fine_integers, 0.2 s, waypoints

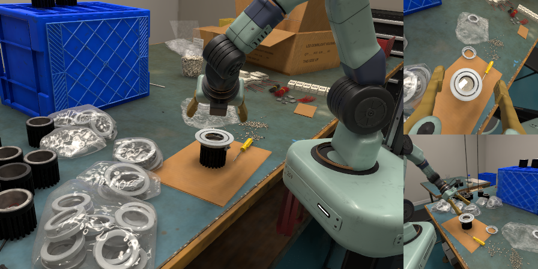R 233 -211 893, -24 -68 -70, -94 34 0, 100. Camera 487 462 1169, -28 -86 -42, -96 28 7
23331,-21125,89345,13884,-19840,5938,9954

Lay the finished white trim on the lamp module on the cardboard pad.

done
